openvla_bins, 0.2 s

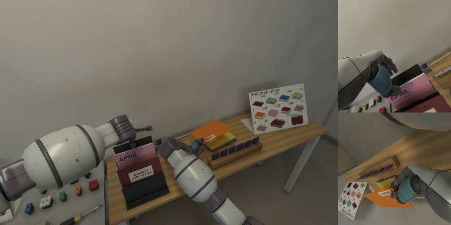R 190 167 912, 67 -47 57, 20 86 47, 0, tips 22 48 153, 34 63 154, 9 65 154. L -185 136 789, 1 71 70, 36 65 -67, 47, tips 21 -24 154, 34 -91 154, 9 -91 155. Base. Camera 822, -10 -83 -55

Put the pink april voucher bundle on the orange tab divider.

128 128 131 127 128 128 0 128 128 128 128 128 128 128 128 128 128 128 128 128 128 127 100 128 128 128 128 128 128 128 128 128 128 128 128
